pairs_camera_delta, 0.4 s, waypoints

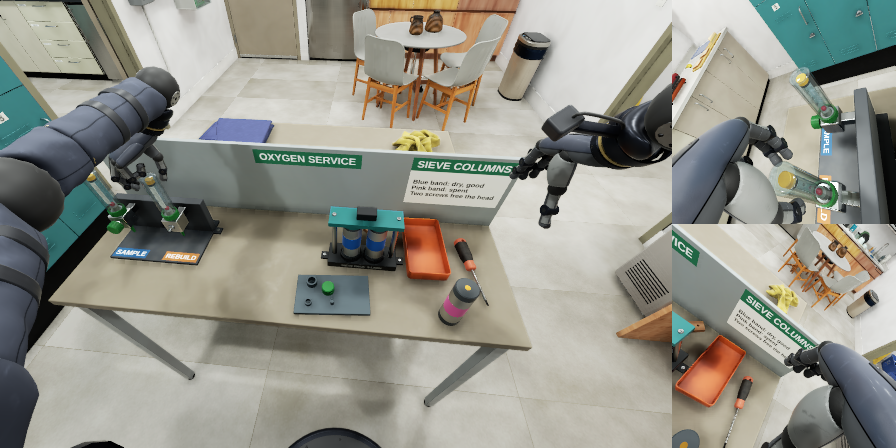R 325 -49 467, 0 67 74, 8 -74 67, 96, tips 15 -12 123, 21 106 124, 4 106 125, -13 107 122, -28 104 102. L -440 -104 657, 0 67 74, 89 -34 30, 44, tips 15 -18 124, 24 -76 125, 6 -76 125, -10 -40 66, -21 -39 59. Base. Camera 1515, 0 -67 -74

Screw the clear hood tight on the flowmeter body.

R: position x=+0 y=+0 z=-1 | L: position x=+1 y=+0 z=-1 rotation rx=-0.4 ry=-6.2 rz=-6.8 grip=+1 thumb thumb_x=+0 thumb_y=+0 thumb_z=+0 middle middle_x=+0 middle_y=+0 middle_z=+0 ring ring_x=+0 ring_y=+0 ring_z=+0 little little_x=+1 little_y=+0 little_z=-1 | base forward=+0 left=+0 turn_left=+0.0
